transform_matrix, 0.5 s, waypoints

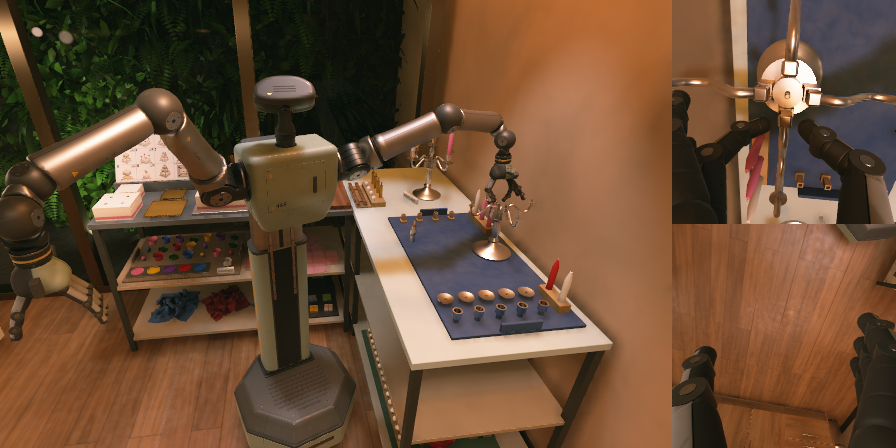R 439 -630 361, 0 0 -100, 0 100 0, 126, tips 0 -75 145, 23 74 147, 0 74 147, -23 74 147. L 233 826 248, 13 1 -99, -33 -94 -5, 25, tips 0 22 144, 23 -87 140, 0 -20 146, -23 -91 138. Base. Camera 1221 -414 914, -78 40 -48, 45 89 1
right matrix: -1.000 0.000 -0.002 0.439 0.000 1.000 0.000 -0.630 0.002 0.000 -1.000 0.361; gripper: 0.126; thumb: 0.000 -0.075 0.145; index: 0.023 0.074 0.147; middle: 0.000 0.074 0.147; ring: -0.023 0.074 0.147
left matrix: 0.933 -0.335 0.135 0.233 -0.339 -0.941 0.009 0.826 0.124 -0.055 -0.991 0.248; gripper: 0.025; thumb: 0.000 0.022 0.144; index: 0.023 -0.087 0.140; middle: 0.000 -0.020 0.146; ring: -0.023 -0.091 0.138
base: 0.000 0.000 0.000

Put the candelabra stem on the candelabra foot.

right matrix: -1.000 0.000 -0.001 0.439 0.000 1.000 0.001 -0.630 0.001 0.001 -1.000 0.361
left matrix: 0.996 0.027 0.082 0.153 0.024 -0.999 0.036 0.716 0.083 -0.034 -0.996 0.267; gripper: 0.038; thumb: 0.000 0.030 0.145; index: 0.023 -0.103 0.129; middle: 0.000 -0.027 0.147; ring: -0.023 -0.103 0.129
